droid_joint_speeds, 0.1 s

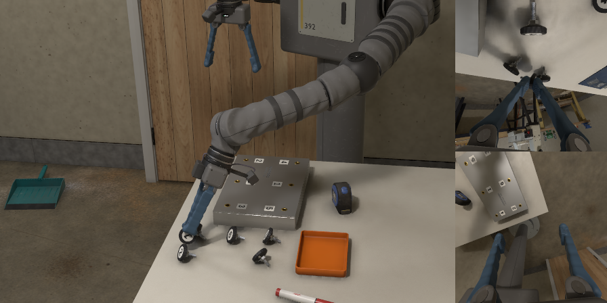R joints 100 37 -79 121 -118 125 -149, 399 -115 1094, 0 0 -100, 19 -98 0, 124. L joints 78 6 -90 41 -121 59 -28, 796 37 856, 46 -20 -87, 72 66 23, 8. Camera 1887 979 1776, -71 -54 -45, -58 81 -5

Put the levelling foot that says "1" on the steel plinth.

[0.00, 0.00, 0.00, 0.00, 0.00, 0.00, 0.00, 0.00, 0.06, 0.52, 0.06, 0.81, 0.32, 0.05, -0.82, 0.96]
